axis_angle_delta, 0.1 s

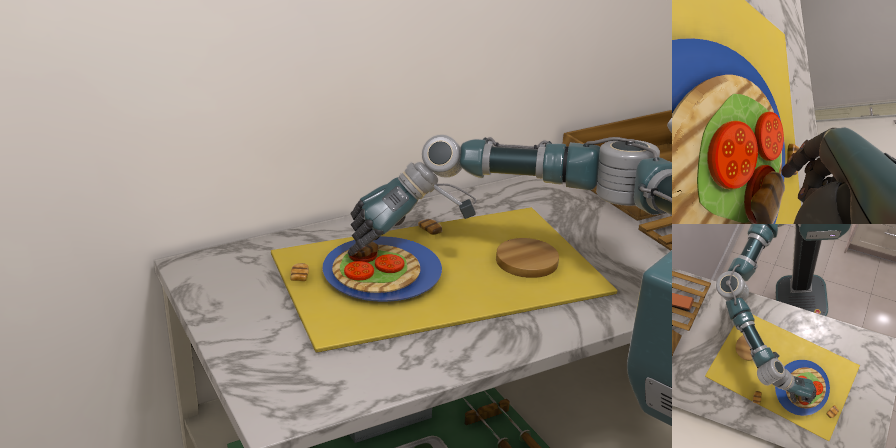R 741 -90 55, 57 7 -82, -11 99 1, 38, tips 15 10 124, 15 83 126, 7 44 73, -10 39 63, -22 40 56. Base. Camera -252 973 920, 62 -61 -49, -71 -70 -1

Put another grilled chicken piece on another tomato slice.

position: -0.1 0.0 1.7; gripper: 3.8; thumb: 0.0 0.0 0.0; index: 0.0 0.0 0.0; middle: 0.0 0.0 0.1; ring: 0.0 0.0 0.1; little: 0.1 -0.2 0.2
base: 0.0 0.0 0.0
